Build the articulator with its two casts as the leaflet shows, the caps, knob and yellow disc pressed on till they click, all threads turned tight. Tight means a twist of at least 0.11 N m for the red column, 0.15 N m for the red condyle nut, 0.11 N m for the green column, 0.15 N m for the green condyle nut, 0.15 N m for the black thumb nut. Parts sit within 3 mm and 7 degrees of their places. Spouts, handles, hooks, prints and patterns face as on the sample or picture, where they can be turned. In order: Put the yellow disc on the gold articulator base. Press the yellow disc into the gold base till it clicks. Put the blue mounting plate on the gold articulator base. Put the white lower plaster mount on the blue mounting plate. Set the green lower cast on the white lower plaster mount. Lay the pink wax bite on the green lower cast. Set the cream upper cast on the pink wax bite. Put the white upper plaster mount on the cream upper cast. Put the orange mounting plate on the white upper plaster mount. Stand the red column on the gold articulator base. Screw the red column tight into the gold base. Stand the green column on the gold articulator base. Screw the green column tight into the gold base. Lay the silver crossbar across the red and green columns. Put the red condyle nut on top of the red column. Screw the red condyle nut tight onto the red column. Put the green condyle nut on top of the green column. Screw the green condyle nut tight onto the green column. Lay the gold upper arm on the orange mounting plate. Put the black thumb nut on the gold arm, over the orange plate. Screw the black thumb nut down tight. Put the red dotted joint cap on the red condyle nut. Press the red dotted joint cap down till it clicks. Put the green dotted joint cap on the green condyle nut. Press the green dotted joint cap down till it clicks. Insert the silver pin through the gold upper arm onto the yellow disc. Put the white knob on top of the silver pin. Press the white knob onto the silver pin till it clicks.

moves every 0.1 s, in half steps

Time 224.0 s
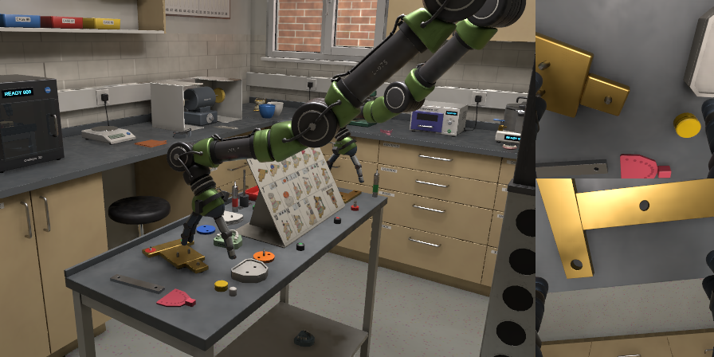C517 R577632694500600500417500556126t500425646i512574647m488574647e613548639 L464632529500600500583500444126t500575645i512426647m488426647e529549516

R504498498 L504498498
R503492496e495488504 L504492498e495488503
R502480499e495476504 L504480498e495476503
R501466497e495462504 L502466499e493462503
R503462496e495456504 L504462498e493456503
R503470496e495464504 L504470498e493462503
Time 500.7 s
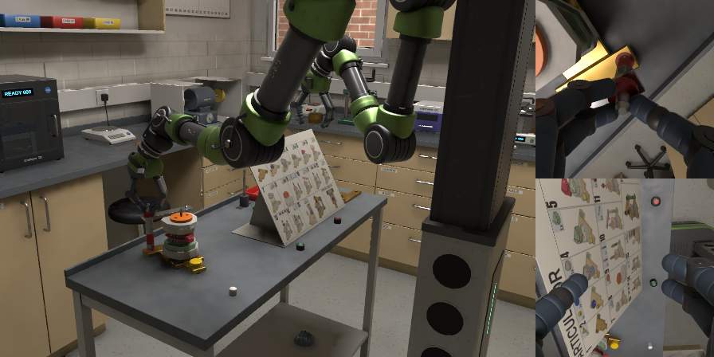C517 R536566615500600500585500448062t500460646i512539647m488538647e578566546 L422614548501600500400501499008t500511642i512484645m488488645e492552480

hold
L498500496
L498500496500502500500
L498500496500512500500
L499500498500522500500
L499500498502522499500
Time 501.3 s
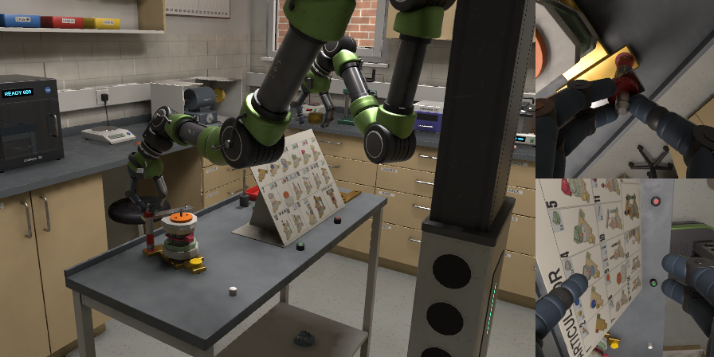C517 R536565615500600500585500448062t500460646i512539647m488538647e578566546 L422614549501600500400501504008t500511642i512484646m488488645e492552480

hold
hold
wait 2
L500498496t500483491i500518492m500514493
Lt500497498i500505497m500502498
L498494496t500514502i500491500m500487501
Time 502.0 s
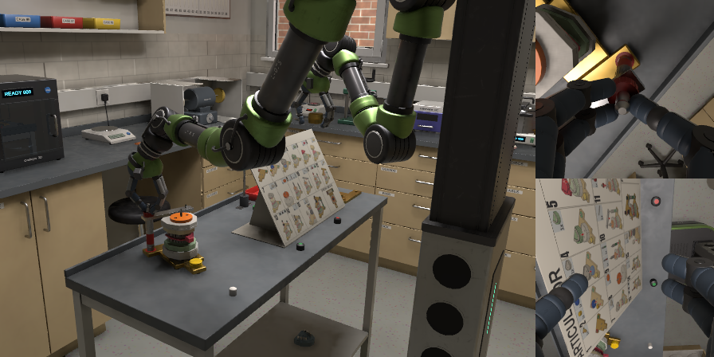C517 R536565615500600500585500448062t500460646i512539647m488538647e578566546 L422614549501600500400501510008t500511642i512484645m488488645e493553479

L499488498t500520503i500486501m500482501
L501474497t500520504i500484502m500481502
L502458499500496500500t500511502i500490501m500489501
L510444507500472500500i500496501m500496501
L517438517501442497500
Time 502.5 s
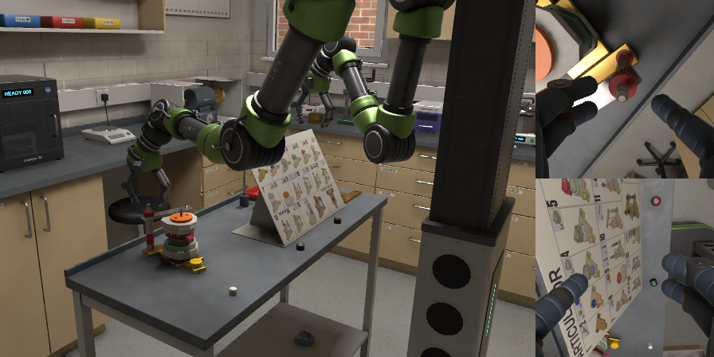C517 R536565614500600500585500448062t500460646i512539647m488538647e578566546 L422608549502600500400501506045t500531646i512469647m488470646e493553479

L525450526500410496500i500501500
L529468533502388495500
L531486534502374495500
L531498534504370494500
L528510531506368493500
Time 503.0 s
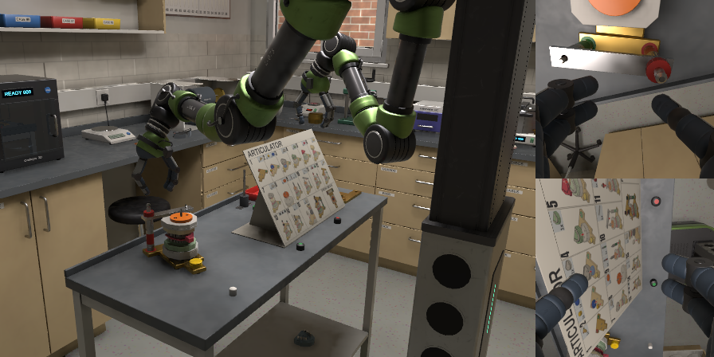C517 R536565615500600500585500448062t500460646i512539647m488538647e578566546 L428602556504600505426506433044t500531646i512470647m488470647e488542493

L527518529510370493500
L524522524511380495500
L519522518512394497500
L514518511511420499500
L510514507509444500500
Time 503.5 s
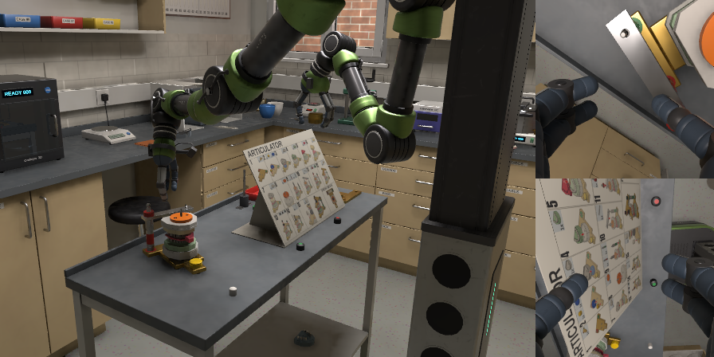C517 R536565615500600500585500448062t500460646i512539647m488538647e578566546 L433607562499599515500515401044t500531646i512470647m488470647e481530501

L505508502504470500500
hold
L501498497
hold
hold
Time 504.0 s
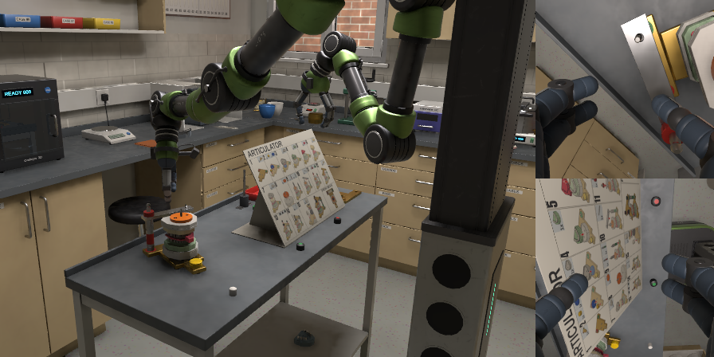C517 R536565615500600500585500448062t500460646i512539647m488538647e578566546 L433608563497599516513516402044t500531646i512470647m488470647e481529502

B502500497
B507500487
B515500472
B523500458
B530499447
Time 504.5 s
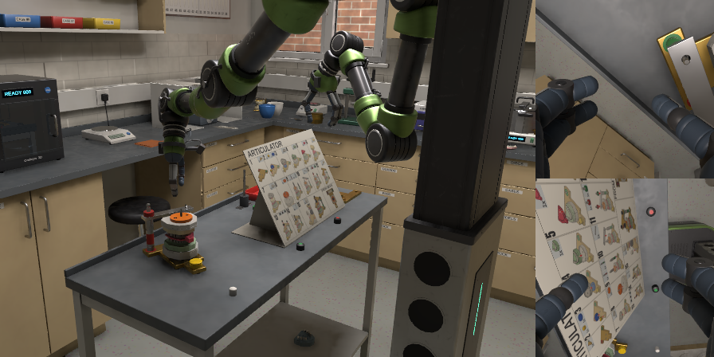C517 R544565621500600501580500440062t500460646i512539647m488538647e579566548 L437607579498599517503517401044t500531646i512470647m488470647e478528512

B535499438
B538499431
B540499427
B540498427
B538498431
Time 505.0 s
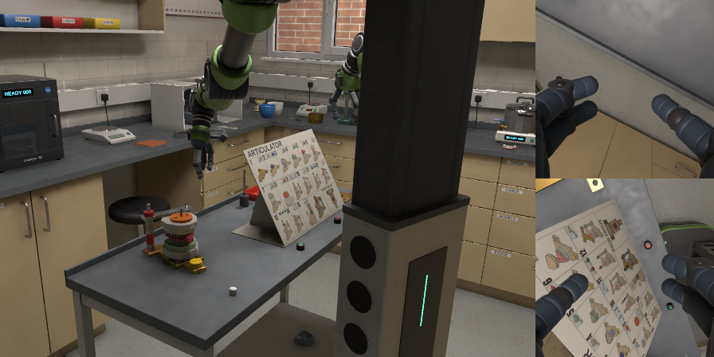C517 R567565637500600500561500421062t500460646i512539647m488538647e582566557 L452608625503599516477516404044t500531646i512470647m488470647e475529548

B534498437
B529499445
B523500457
B516500470
B508500485
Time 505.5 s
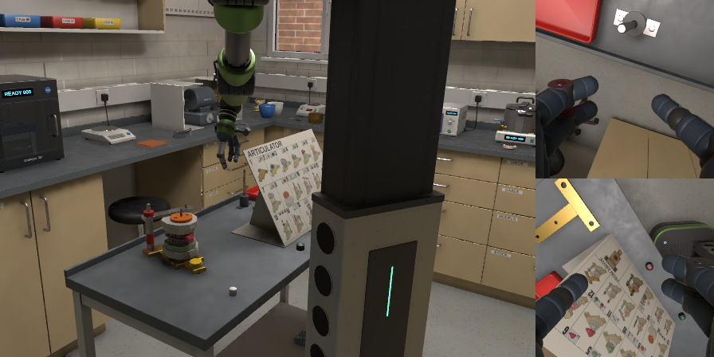C517 R584566644500600500547500412062t500460646i512539647m488538647e585566562 L469608651505599515461516409044t500531646i512470647m488470647e479529573

hold
hold
hold
hold
hold
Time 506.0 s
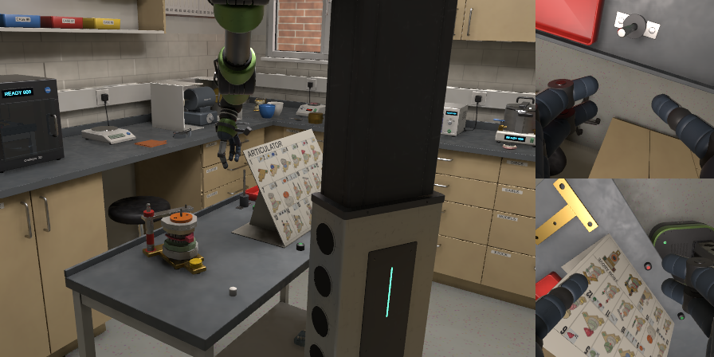C517 R584565643500600500547500412062t500460646i512539647m488538647e586566562 L469607650505599516461517409044t500531646i512470647m488470647e479529574

hold
hold
hold
hold
L502500490500486500500
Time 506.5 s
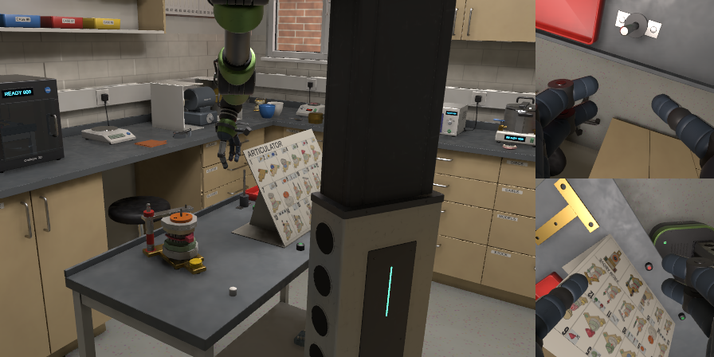C517 R584565643500600500547500412062t500460646i512539647m488538647e586566562 L469608651506599515461516409044t500531646i512470647m488470647e479529574

L506506487502468501500
L514518480502436501500
L519528472502408501500
L526532467498386499500
L526534462497374498500
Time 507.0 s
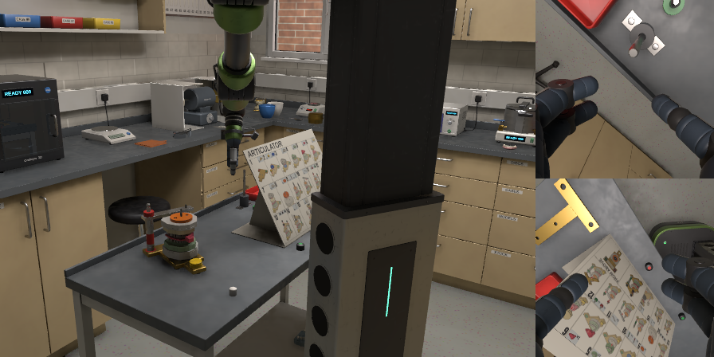C517 R584566643500600500547500412062t500460646i512539647m488538647e586566562 L472612647497599517508517402044t500531646i512470647m488470647e479532571

L529532462497370498500
L532532461495368497500
L537530465496368495500
L540532470496368492500
L547534474498370492500
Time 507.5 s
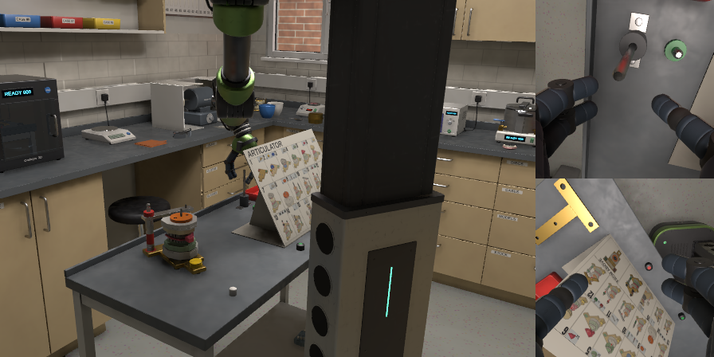C517 R584565643500600500547500412062t500460646i512539647m488538647e586566562 L480620640487599504590513459044t500531646i512470647m488470647e479543562

L552536480498372492500
L560538490500380493500
L560540500502392494500
L553536508503418495500
L540530508505444496500
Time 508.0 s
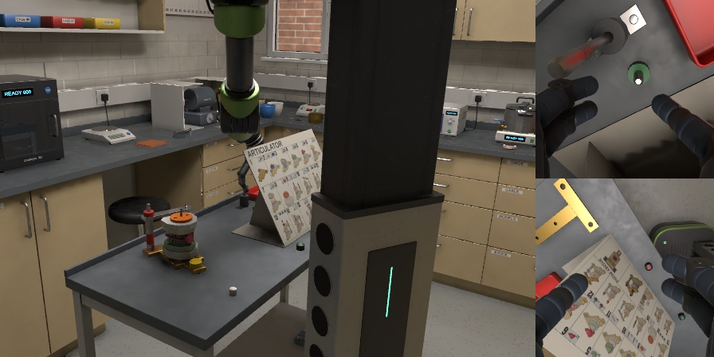C517 R584565643500600500547500412062t500460646i512539647m488538647e586566562 L492628640492600496593509535044t500531646i512470647m488470647e483551552

L523518506504470498500
hold
hold
hold
hold
hold
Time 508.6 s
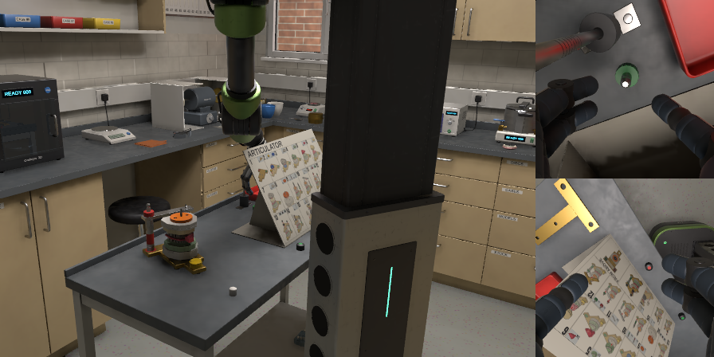C517 R584565643500600500547500412062t500460646i512539647m488538647e586566562 L494630640493600496590508543044t500531646i512470647m488470647e484552551

hold
hold
L498498499
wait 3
L499506497t500495500i500504500m500505500
L499518497i500505500m500506500
L499536497t500499500i500501500m500501500
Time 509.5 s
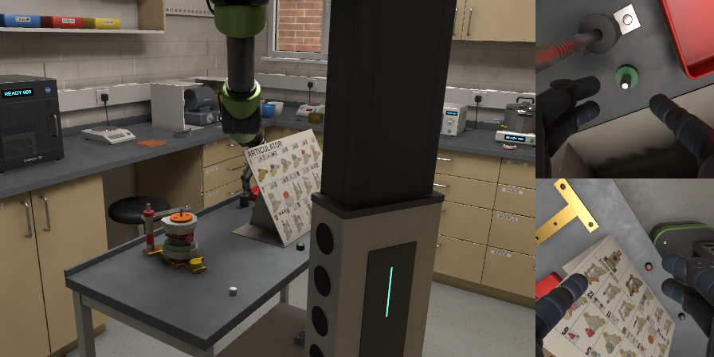C517 R584565643500600500547500412062t500460646i512539647m488538647e586566562 L494631641493600496590508543038t500528646i512473647m488473647e484551551

L498550499t500492498i500506499m500507499
L498556496t500498500i500502500m500501500
L497552498t500491497i500507498m500508498
L498542496t500502501i500500501m500499500
L499526497t500502501
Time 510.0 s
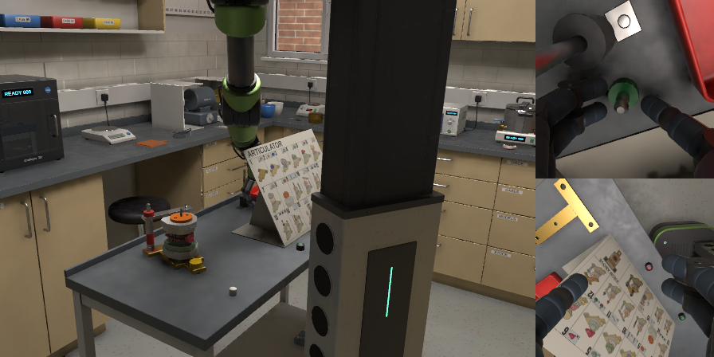C517 R584565643500600500547500412062t500460646i512539647m488538647e586566562 L494642641493600496590508543026t500522644i512478646m488479646e484546558

L501514496i500497501
L501504496i500499500
L499502494
Lt500503500
hold
Lt500503501
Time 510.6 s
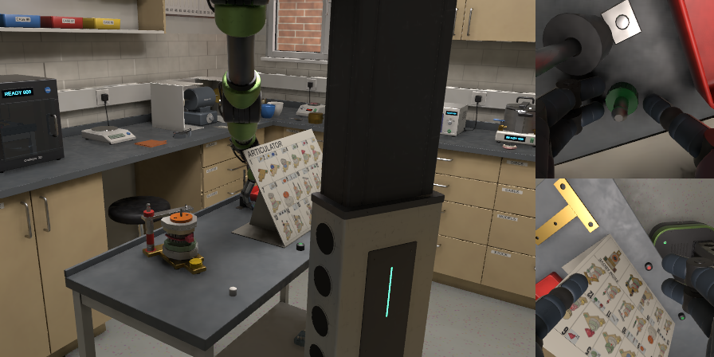C517 R584565643500600500547500412062t500460646i512539647m488538647e586566562 L494644641493600497590508543031t500524645i512476647m488476646e484545559

Lt500497501i500505500m500505500
hold
Lt500496500i500505500
Lt500495500i500505500m500505500
Lt500495500i500505500m500505500
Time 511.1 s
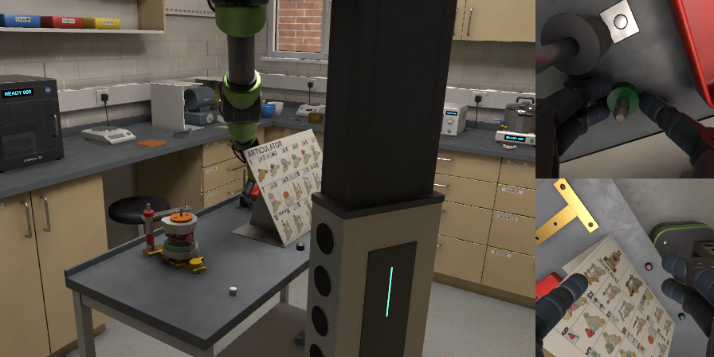C517 R584565643500600500547500412062t500460646i512539647m488538647e586566562 L494644641493600497590508543023t500521645i512481647m488481646e484545559

Li500505500m500505500
Lt500499500i500501500m500501500
Lt500496499i500503499m500503499
Lt500494498i500504498m500504498
hold
Lt500493498i500505498m500505498
hold
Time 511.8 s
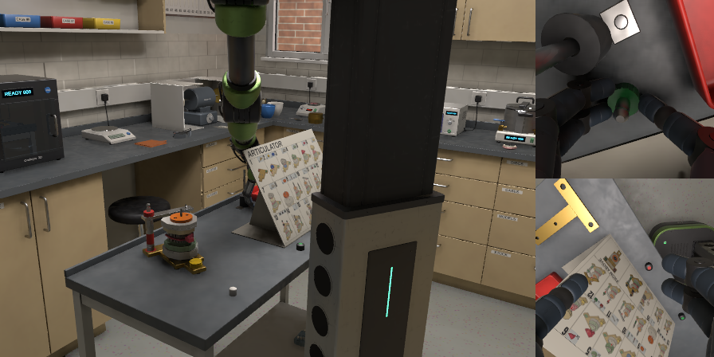C517 R584565643500600500547500412062t500460646i512539647m488538647e586566562 L494644641493600497590508543019t500519645i512484646m488483646e484545559

hold
L497498493
L497494493
L496480495
L495462494
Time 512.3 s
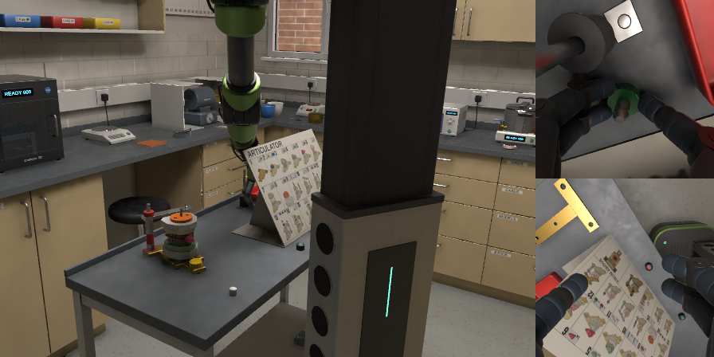C517 R584565643500600500547500412062t500460646i512539647m488538647e586566562 L494643641493600496590508543018t500519645i512484646m488483646e484546558

L480438486498502499500
L462418478498502496500t500496499i500503499m500504499
L434406469500498493500t500495499
L412404466504492488500i500504499m500505499
L403414467505486486500t500494498
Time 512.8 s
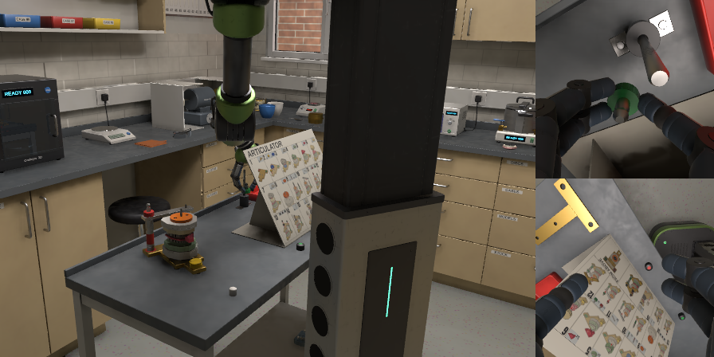C517 R584565643500600500547500412062t500460646i512539647m488538647e586566562 L483625636498600497589503545019t500519645i512484646m488482647e480554546

L406426471505484486500t500493498
L426446480502486490500m500506498
L448464488502490494500t500494498i500505499
L473480493
hold
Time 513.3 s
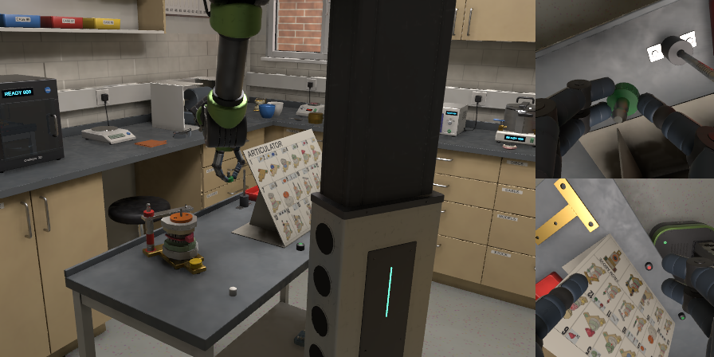C517 R584565643500600500547500412062t500460646i512539647m488538647e586566562 L470616633504600499585497552018t500518645i512483647m488482647e474557540

hold
hold
B500500501
B496496508
B488490520
B480483535
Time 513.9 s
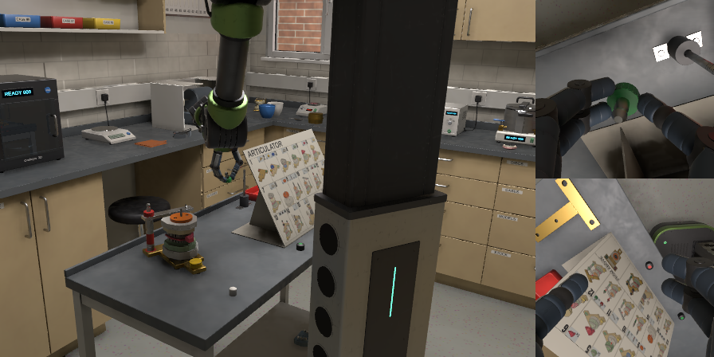C517 R582566644501600500549500413062t500460646i512539647m488538647e587566562 L468616630504600499584497554018t500518645i512483647m488482647e476557537

B473477547
B468471558
B464467566
B461464571
B461463572
